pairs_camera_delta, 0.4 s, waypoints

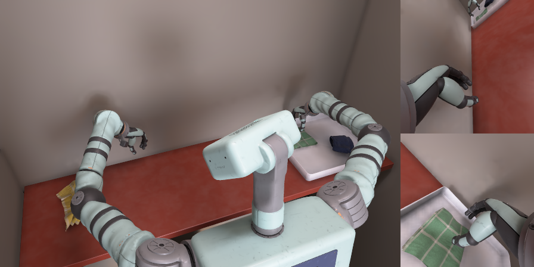R 420 -39 1426, 1 78 63, -35 -59 73, 55, tips 13 6 104, 17 73 105, 3 73 105. L -230 58 1221, 0 78 63, -65 48 -59, 26, tips 12 -20 104, 18 -59 105, 4 -59 105. Base. Camera 947, -1 -77 -63

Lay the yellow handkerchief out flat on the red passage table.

R: position x=-16 y=-29 z=-48 rotation rx=-0.1 ry=-0.1 rz=+0.0 grip=-1 thumb thumb_x=+0 thumb_y=+1 thumb_z=+0 index index_x=+0 index_y=+0 index_z=+0 middle middle_x=+0 middle_y=+1 middle_z=+0 | L: position x=+0 y=+0 z=+0 grip=+1 thumb thumb_x=+0 thumb_y=+0 thumb_z=+0 index index_x=+0 index_y=+0 index_z=+0 middle middle_x=+0 middle_y=+0 middle_z=+0 | base forward=+0 left=+0 turn_left=+0.0
